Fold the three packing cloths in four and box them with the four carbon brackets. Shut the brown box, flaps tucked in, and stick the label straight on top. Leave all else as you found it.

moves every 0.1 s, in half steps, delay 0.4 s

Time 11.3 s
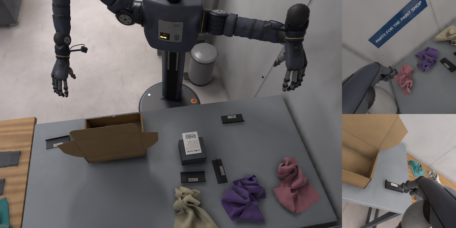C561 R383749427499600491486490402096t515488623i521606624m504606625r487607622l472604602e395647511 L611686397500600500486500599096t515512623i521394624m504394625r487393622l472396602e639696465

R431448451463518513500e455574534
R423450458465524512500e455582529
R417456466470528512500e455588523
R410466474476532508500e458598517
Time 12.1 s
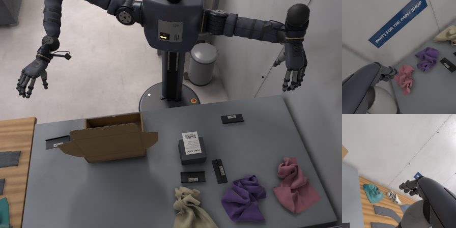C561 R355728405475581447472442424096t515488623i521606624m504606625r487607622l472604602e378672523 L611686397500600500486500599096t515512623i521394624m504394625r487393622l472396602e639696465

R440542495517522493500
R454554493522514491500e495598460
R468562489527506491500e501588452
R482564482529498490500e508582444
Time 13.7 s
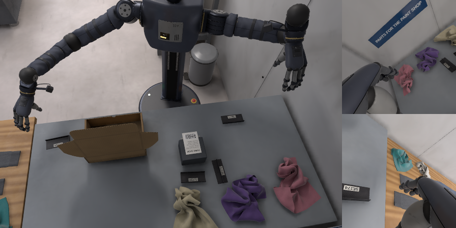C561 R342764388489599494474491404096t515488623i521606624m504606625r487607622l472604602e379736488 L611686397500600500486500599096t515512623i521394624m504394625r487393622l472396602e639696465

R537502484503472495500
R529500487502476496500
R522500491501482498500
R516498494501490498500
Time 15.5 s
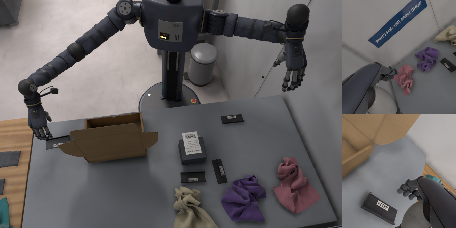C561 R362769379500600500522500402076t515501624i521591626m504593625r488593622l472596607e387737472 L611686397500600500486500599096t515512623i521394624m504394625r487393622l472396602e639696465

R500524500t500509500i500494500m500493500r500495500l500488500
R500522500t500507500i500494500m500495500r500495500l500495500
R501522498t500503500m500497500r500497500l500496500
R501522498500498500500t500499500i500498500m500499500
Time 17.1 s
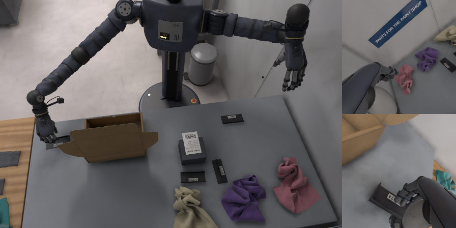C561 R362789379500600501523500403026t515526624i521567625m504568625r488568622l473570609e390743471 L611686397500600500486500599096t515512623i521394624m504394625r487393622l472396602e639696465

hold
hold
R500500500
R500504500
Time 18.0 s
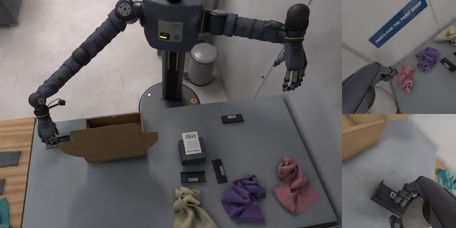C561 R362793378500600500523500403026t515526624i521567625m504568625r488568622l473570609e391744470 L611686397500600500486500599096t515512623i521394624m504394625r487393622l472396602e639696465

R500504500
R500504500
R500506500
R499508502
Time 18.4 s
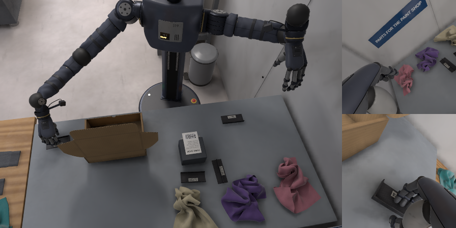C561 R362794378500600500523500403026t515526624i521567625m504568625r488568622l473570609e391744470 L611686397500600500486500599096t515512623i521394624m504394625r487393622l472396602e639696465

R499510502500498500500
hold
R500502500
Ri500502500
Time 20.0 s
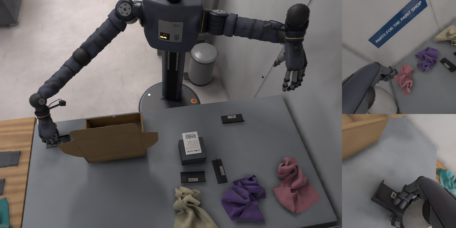C561 R362794379500600500523500403017t515530624i521562626m504562625r488563622l472565609e391745470 L611686397500600500486500599096t515512623i521394624m504394625r487393622l472396602e639696465

Rt500505500m500495500r500494500l500495500
Rt500504498i500496498m500499499r500492500l500493500
Rt501513496i499492497m500496498r500497500l500497500
Rt502520493i499489496m500495498r500497499l501495500
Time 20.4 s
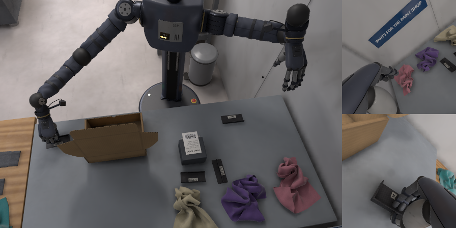C561 R362794379500600500523500403008t515533625i521555626m504556626r488557622l472558609e391745470 L611686397500600500486500599096t515512623i521394624m504394625r487393622l472396602e639696465

R500500500t502522492i499488495m500494498r500497498
Rt502520493
Ri499487495
Rr501497499
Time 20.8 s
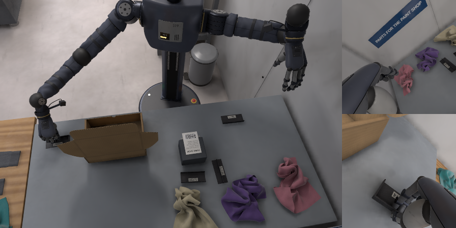C561 R362794379500600500523500403000t515537624i521551625m504552624r487551622l472552609e391745470 L611686397500600500486500599096t515512623i521394624m504394625r487393622l472396602e639696465

R500498500
R500488500
R502472501
R502452501
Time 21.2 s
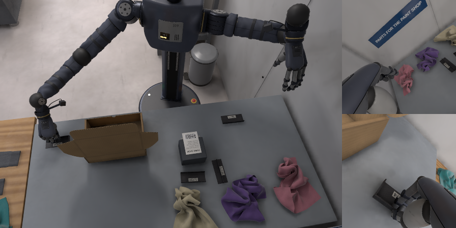C561 R362794379500600500523500403000t516538624i521551626m504551625r487550622l473549609e391745470 L611686397500600500486500599096t515512623i521394624m504394625r487393622l472396602e639696465

R504436502502502501500
R506420501500504500500
R514414498500504500500
R529418496500504500500
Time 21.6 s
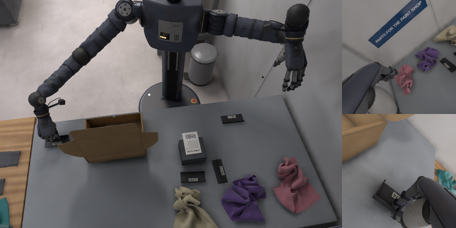C561 R362792379500600500523500403000t516537625i522550626m504550625r487549622l473549609e391744471 L611686397500600500486500599096t515512623i521394624m504394625r487393622l472396602e639696465

R548430492
R570452490501502498500
R582472487501504498500
R589490486
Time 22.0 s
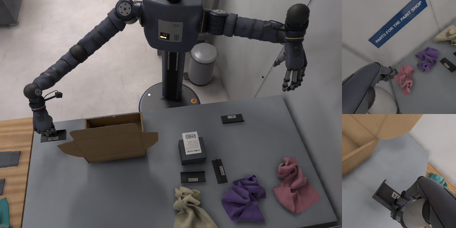C561 R363776379500600500521500402000t516537625i522550626m504550625r487549622l473549609e388741472 L611686397500600500486500599096t515512623i521394624m504394625r487393622l472396602e639696465

R590498484500502500500t500520492i498488495
R590500484500502500500
R590500484500502500500
R590500484500504500500
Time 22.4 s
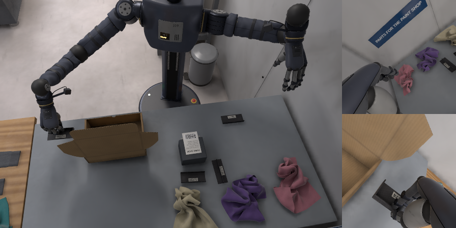C561 R379765376500600500518500402000t516537625i522550626m504550625r487549622l473549609e388741472 L611686397500600500486500599096t515512623i521394624m504394625r487393622l472396602e639696465

R590502484
R589506486501502498500
R586512484
R573526482
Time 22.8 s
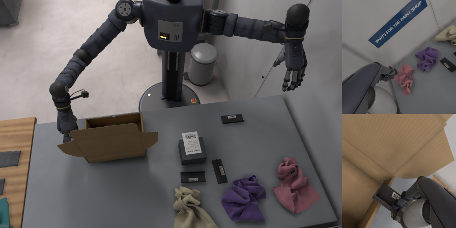C561 R398765373500600500516500401000t515537625i521550625m504550624r487549622l473549609e392745470 L611686397500600500486500599096t515512623i521394624m504394625r487393622l472396602e639696465

R557536483
R537534487i499489495m501495497
R522526491
R511514496
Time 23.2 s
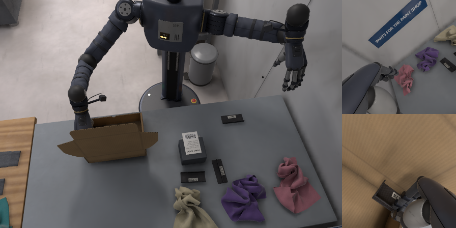C561 R415766370500600501514501401000t515537625i521550625m504550624r487549622l473549609e398749465 L611686397500600500486500599096t515512623i521394624m504394625r487393622l472396602e639696465

hold
hold
hold
R498506499
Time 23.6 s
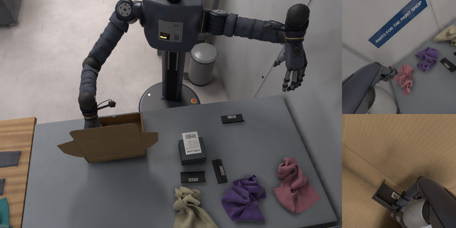C561 R424773366500600501515501401000t515537624i522550626m504550624r487549622l473549609e403752463 L611686397500600500486500599096t515512623i521394624m504394625r487393622l472396602e639696465

R499512497
R501520494
R502528492499502502500
R502534492
R500538491
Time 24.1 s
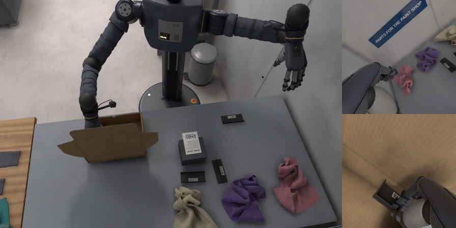C561 R424774366500600500515500401000t515538624i522551626m504550624r487549622l473549609e404753463 L611686397500600500486500599096t515512623i521394624m504394625r487393622l472396602e639696465

R500538491
R500540491
R500536496
R501532498
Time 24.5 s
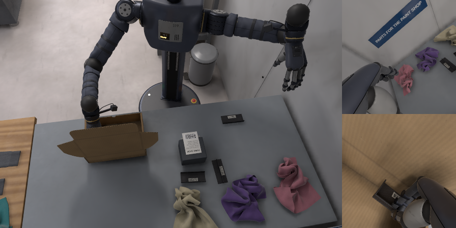C561 R425779365500600500514500401000t515538624i522551626m504550624r487549622l473549609e405754463 L611686397500600500486500599096t515512623i521394624m504394625r487393622l472396602e639696465

R500524500
R500516500
hold
hold
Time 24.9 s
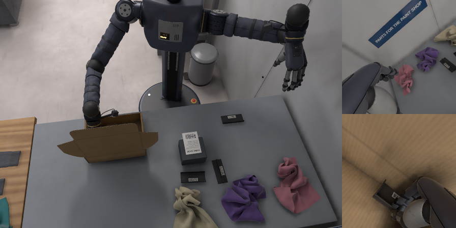C561 R425788363500600500514501401000t515538624i522551626m504550624r487549622l473549609e407756463 L611686397500600500486500599096t515512623i521394624m504394625r487393622l472396602e639696465

hold
R499502502
R499504502
R500506500
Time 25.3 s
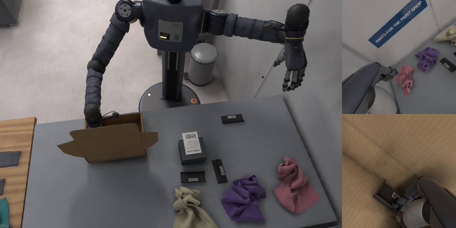C561 R425792363500600500514500401000t515538624i522551626m504550624r487549622l473549609e408758464 L611686397500600500486500599096t515512623i521394624m504394625r487393622l472396602e639696465

R500506500
R500506500
R500506500
hold
R500502500
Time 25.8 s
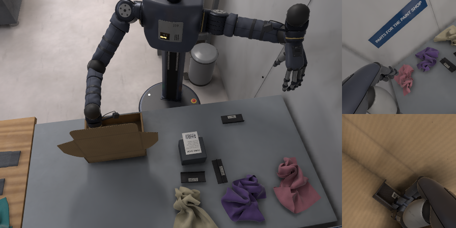C561 R425792363500600500514500401000t515538624i522551626m504550624r487549622l473549609e408758464 L611686397500600500486500599096t515512623i521394624m504394625r487393622l472396602e639696465

hold
hold
R499500502t500510497i499494498m500497499r500499500
Rt500501500i500499500m500499500r500500501
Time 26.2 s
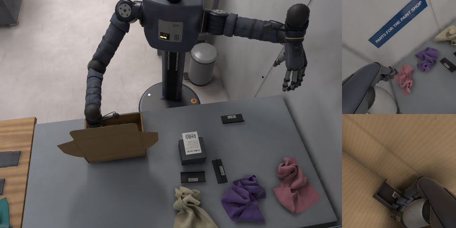C561 R425794363500600500514500401000t515538624i522550626m504550624r487549622l473549609e408758464 L611686397500600500486500599096t515512623i521394624m504394625r487393622l472396602e639696465

R499500502t500498500i500501500m500501500r500502500l500502500
Rt500497500i500503500m500503500r500504500l500503500
Rt500497500i500503500m500504500r500504499l500505500
Rt500494499i501513500m500510500r500512500l500512500
Rt499491499i501518499m500511500r500510500l499512500
Rt499494500i500517498r500508500l500507500
Rt500499500m500505501r500505500l500507500
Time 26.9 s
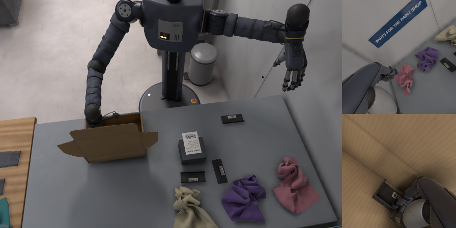C561 R425793363500600500514500401001t516534625i521550626m504551625r487551622l473550609e408758465 L611686397500600500486500599096t515512623i521394624m504394625r487393622l472396602e639696465

Ri499501500
Ri499497501
Rt500501500
R500498500
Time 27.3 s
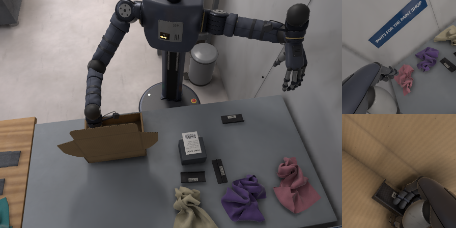C561 R425794363500600500514500401022t515527624i522565625m504563625r487562622l472562609e408758465 L611686397500600500486500599096t515512623i521394624m504394625r487393622l472396602e639696465

R500490500
R500480500
R499466502
R500456504
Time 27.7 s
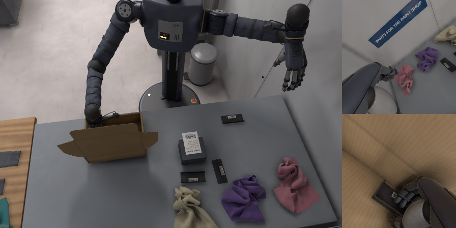C561 R425793363500600500514500401022t515528624i521566625m504564625r487565622l473567609e408758465 L611686397500600500486500599096t515512623i521394624m504394625r487393622l472396602e639696465

R504446511
R507442517e481482502
R510440525
R510442529
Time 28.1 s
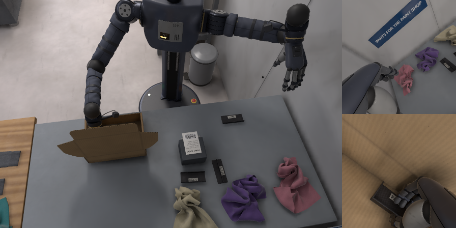C561 R425790364500600500514500401021t515529624i521565625m504565625r487565622l473567609e407757464 L611686397500600500486500599096t515512623i521394624m504394625r487393622l472396602e639696465

R512444530
R510446529
R511450528
R508456524
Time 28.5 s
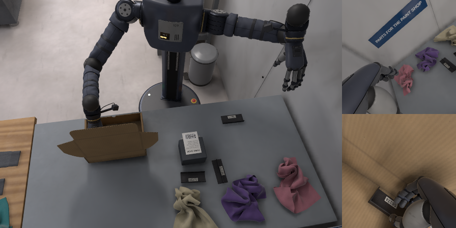C561 R426778367499600500514500401021t515529624i521565625m504565625r487565622l473567609e404754464 L611686397500600500486500599096t515512623i521394624m504394625r487393622l472396602e639696465

R506466519
R505478513
R502490505
hold
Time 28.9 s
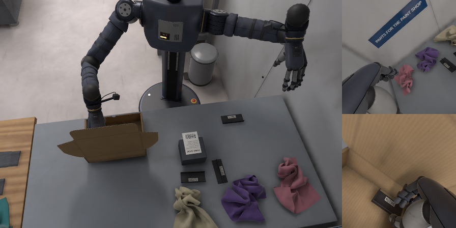C561 R428767373500600500514500401021t515529624i521565625m504565625r487565622l473567609e401752465 L611686397500600500486500599096t515512623i521394624m504394625r487393622l472396602e639696465

R500500500
hold
R500498500 L500498500
R500490500e500490500 L500490500e500492500
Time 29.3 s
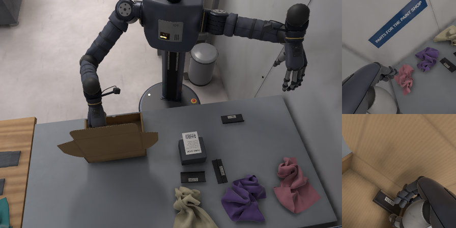C561 R429761376500600500514500401021t515529624i521565625m504565625r487565622l473567609e400751465 L611686397500600500486500599096t515512623i521394624m504394625r487393622l472396602e639696465

R500476500e500476500 L500476500e500476500
R500460500e500462500 L499460502e500462500
R500448500e499454497 L499448502e497454496
R500446500e500452496 L499446502e496452494
R500452500e499456497 L500452500e497456496
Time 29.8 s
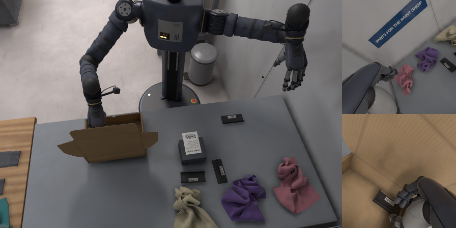C561 R429760376500600500514500401021t515529624i521565625m504565625r487565622l473567609e400750465 L611685397500600500486500599096t515512623i521394624m504394625r487393622l472396602e639696465

R500462500e500460500 L500462500e500460500
R500462500e499460502 L500462500e502462501
R499466502e500462504 L500466500e502462505
R499478502e500472504 L500478500e505470509
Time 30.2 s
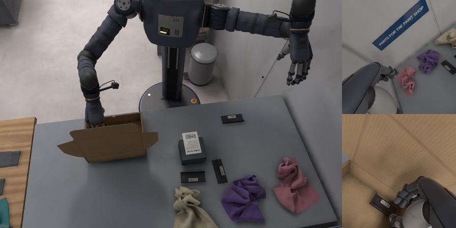C561 R429750376500600500514500401021t515529624i521565625m504565625r487565622l473567609e400741464 L611675397500600500486500599096t515512623i521394624m504394625r487393622l472396602e639686464

hold
L500498500
hold
L500498500
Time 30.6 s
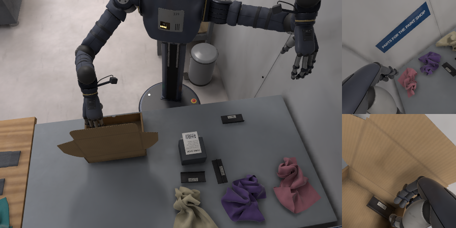C561 R429742376500600500514500401021t515529624i521565625m504565625r487565622l473567609e400732465 L611667397500600500486500599096t515512623i521394624m504394625r487393622l472396602e639678464

hold
L499500502
L496504498
L492510489500500496500
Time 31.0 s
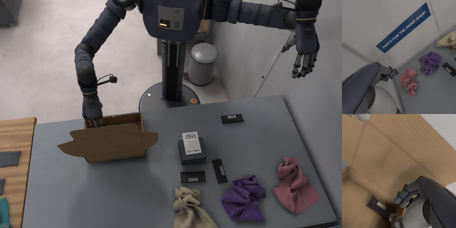C561 R429741376500600500514500401021t515529624i521565625m504565625r487565622l473567609e400731465 L611666397500600500486500599096t515512623i521394624m504394625r487393622l472396602e639676465

L485518481499500493500
L476526477500500491500e494508481
L471536473499500488500e493512479
R500500500 L464546469499500488500e493516479
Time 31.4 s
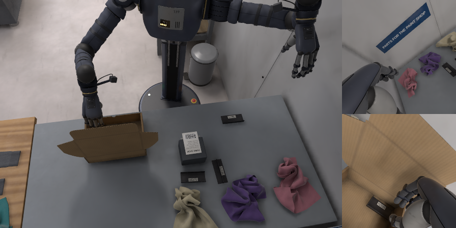C561 R429741376500600500514500401021t515529624i521565625m504565625r487565622l473567609e400731465 L611666397500600500486500599096t515512623i521394624m504394625r487393622l472396602e639676465

L459552466497502488500e489520472
L452560466495504487500e486524469
L445570467495506487500e487528471
L439576470495506488500e487534471
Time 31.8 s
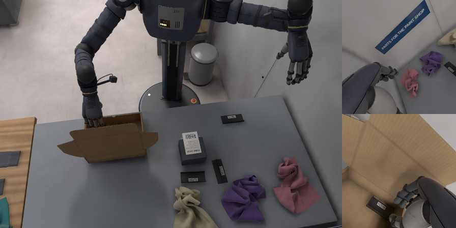C561 R429741376500600500514500401021t515529624i521565625m504565625r487565622l473567609e400731465 L607672392507600500486501599096t515512623i521394624m504394625r487393622l472396602e638678461

Re500500500 L434580476494508490500e485540472
Re499500502 L430584484493512492500e485546475
L427588491491514496500e486552482
L427588500491514500500e486558487
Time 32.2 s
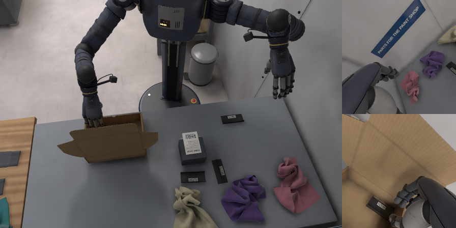C561 R429741376500600500514500401021t515529624i521565625m504565625r487565622l473567609e400731465 L597684385516599497489505599096t515512623i521394624m504394625r487393622l472396602e635683456

L427584509492514503500e484560488
L428580516491514505500e487564496
R500498500 L429574523491514509500e486562502
L432568529492514512500e488560507
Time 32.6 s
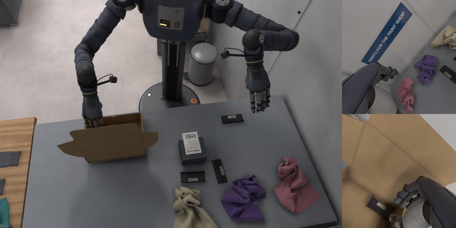C561 R429741376500600500514500401021t515529624i521565625m504565625r487565622l473567609e400730465 L584700381522597491496510599096t515512623i521394624m504394625r487393622l472396602e632692450

L439560535494512513500e488558510
L444550537496510513500e489554513
L451542536496510513500e489548517
L459534533496508513500e493542519
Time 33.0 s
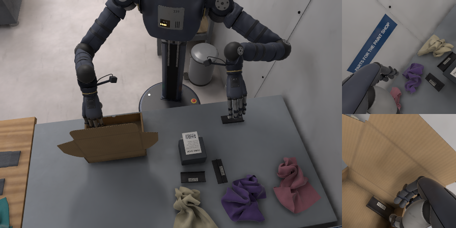C561 R429741376500600500514500401021t515529624i521565625m504565625r487565622l473567609e400730465 L567720383517597482507517598096t515512623i521394624m504394625r487393622l472396602e629705449

L466526533497506512500e494536517
L473520527497504510500e495528515
L480514519498504508500e496522513
L487508514499502506500e497514510
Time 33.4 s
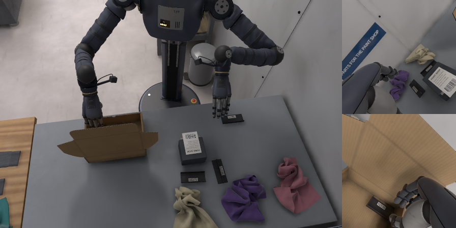C561 R429741376500600500514500401021t515529624i521565625m504565625r487565622l473567609e400731465 L554731390506597477513522597096t515512623i521394624m504394625r487393622l472396602e626717452

L494504508
hold
hold
hold
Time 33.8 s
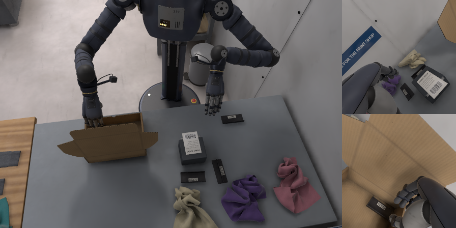C561 R429741376500600500514500401021t515529624i521565625m504565625r487565622l473567609e400731465 L548735396498597475514525596096t515512623i521394624m504394625r487393622l472396602e625723455

Le487524505
Le471554510
Le457570515
Le448572515
Le441572516
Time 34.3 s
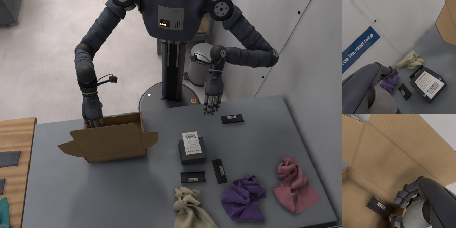C561 R429741376500600500514500401021t515529624i521565625m504565625r487565622l473567609e400731465 L547736397496597474514526596096t515512623i521394624m504394625r487393622l472396602e625724456

Le435572515
Le428568516
Le421562515
Le416556517
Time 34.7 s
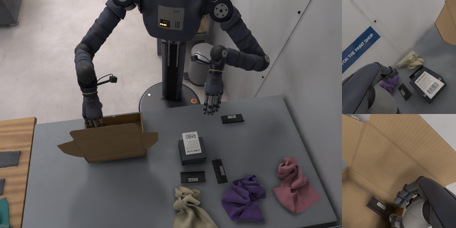C561 R429741376500600500514500401021t515529624i521565625m504565625r487565622l473567609e400730465 L547736397496597475514526596096t515512623i521394624m504394625r487393622l472396602e617737458

Le412550515
Le410544516
Le425532512
hold
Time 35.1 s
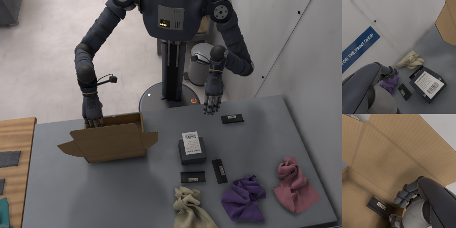C561 R429741376500600500514500401021t515529624i521565625m504565625r487565622l473567609e400731465 L547736397496597475514526596096t515512623i521394624m504394625r487393622l472396602e602752462

hold
hold
B500500499
B500500494
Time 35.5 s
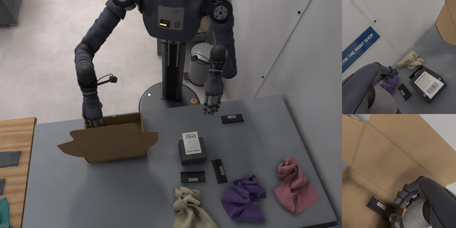C561 R429741376500600500514500401021t515529624i521565625m504565625r487565622l473567609e400730465 L547736397496597475514526596096t515512623i521394624m504394625r487393622l472396602e584761465

B500500485
B500500474
R497500501 L496500500 B500500463
R496500503 B500500454
